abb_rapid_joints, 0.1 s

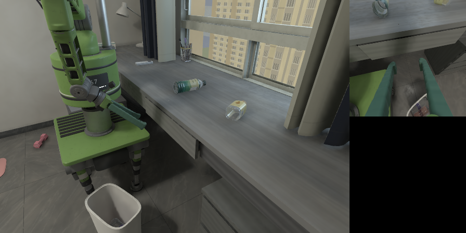R joints 16 66 130 100 48 -28, 428 138 731, 14 72 -68, 99 -13 7, 89. Torso joints 12. Camera 1323 -187 1279, -75 45 -49, 52 85 -1
MoveAbsJ [16.4,66.3,130.4,100.2,47.9,-27.8], vmax, fine, tool0;
g_MoveTo 89.3;
Set_torso [11.7];

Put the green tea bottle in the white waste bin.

MoveAbsJ [13.9,61.3,134.1,98.3,50.8,-23.6], vmax, fine, tool0;
g_MoveTo 96.5;
